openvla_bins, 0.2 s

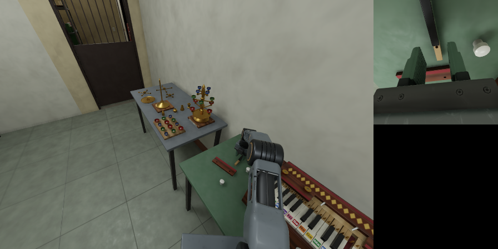R 361 207 916, 1 78 62, 68 45 -58, 36. Base. Camera 792, 0 -78 -62

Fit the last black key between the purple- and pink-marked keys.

136 134 142 128 127 127 71 128 128 128
